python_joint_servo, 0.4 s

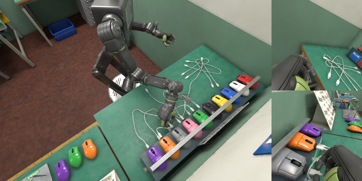R joints 22 7 27 96 -51 -95 103, 411 -565 102, 37 -42 -83, -72 -69 3, 2, tips 17 34 107, 18 58 109, 6 45 63, -10 43 56, -22 42 51. L joints -18 16 -24 128 -15 -40 95, 401 72 95, 50 -72 -47, -82 -57 0, 10, tips 17 -29 106, 17 -65 108, 6 -43 74, -10 -40 66, -21 -39 59. Torso joints 458. Base. Camera 292 -774 855, -12 47 -87, 99 16 -5
right.servo_j([0.381, 0.129, 0.475, 1.669, -0.885, -1.652, 1.803])
right.gripper.move(0.002)
right.move_thumb(0.017, 0.034, 0.107)
right.move_index(0.018, 0.058, 0.109)
right.move_middle(0.006, 0.045, 0.063)
right.move_ring(-0.010, 0.043, 0.056)
right.move_little(-0.022, 0.042, 0.051)
left.servo_j([-0.318, 0.283, -0.416, 2.239, -0.259, -0.696, 1.656])
left.gripper.move(0.010)
left.move_thumb(0.017, -0.029, 0.106)
left.move_index(0.017, -0.065, 0.108)
left.move_middle(0.006, -0.043, 0.074)
left.move_ring(-0.010, -0.040, 0.066)
left.move_little(-0.021, -0.039, 0.059)
torso.move(0.458)
base.move(0.000, 0.000, 0.000)

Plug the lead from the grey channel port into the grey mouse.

right.servo_j([0.360, 0.112, 0.473, 1.704, -0.892, -1.663, 1.797])
right.gripper.move(0.000)
right.move_thumb(0.019, 0.042, 0.103)
right.move_index(0.020, 0.050, 0.104)
right.move_middle(0.006, 0.045, 0.062)
right.move_ring(-0.011, 0.043, 0.055)
left.move_middle(0.006, -0.044, 0.074)
